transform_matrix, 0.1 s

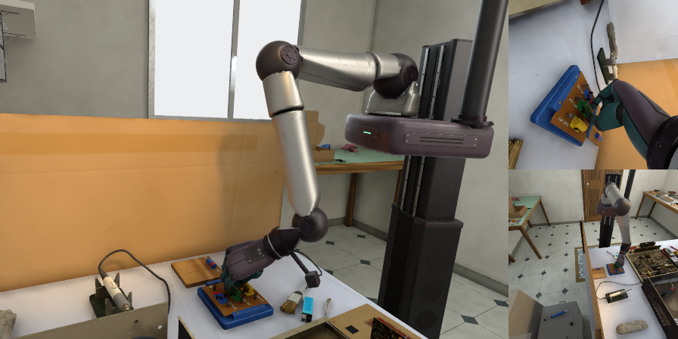R 470 161 43, 22 -56 -80, 93 37 0, 1, tips 13 35 124, 16 59 126, 7 43 67, -10 42 60, -21 41 54. Base. Camera 552 877 465, -15 -97 -20, -99 14 7
matrix: -0.298 0.929 0.219 0.470 0.744 0.369 -0.556 0.161 -0.598 -0.003 -0.802 0.043; gripper: 0.001; thumb: 0.013 0.035 0.124; index: 0.016 0.059 0.126; middle: 0.007 0.043 0.067; ring: -0.010 0.042 0.060; little: -0.021 0.041 0.054
base: 0.000 0.000 0.000

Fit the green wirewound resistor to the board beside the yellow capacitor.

matrix: -0.296 0.929 0.221 0.470 0.746 0.369 -0.554 0.160 -0.596 0.001 -0.803 0.040; gripper: 0.002; thumb: 0.013 0.034 0.124; index: 0.016 0.060 0.126; ring: -0.010 0.042 0.059
